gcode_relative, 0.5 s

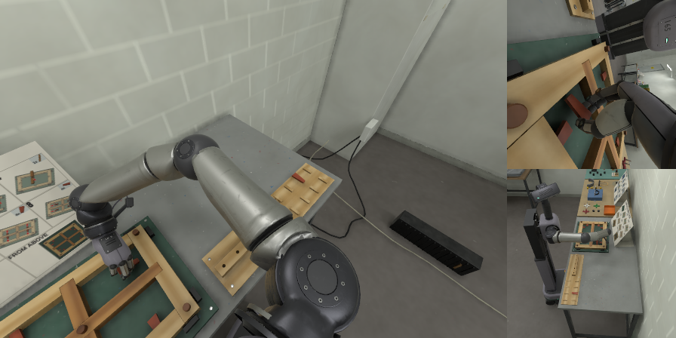R 459 -5 33, 3 37 -93, -100 9 1, 16, tips 13 23 104, 20 52 106, 5 53 106, -9 36 47. Base. Head -56 48. Camera 95 -67 588, 37 -55 -74, -83 -56 0

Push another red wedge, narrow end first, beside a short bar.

G91 G1 X-2.4 Y-9.8 Z0.1 A0.5 B-0.6 C1.1 S1.8
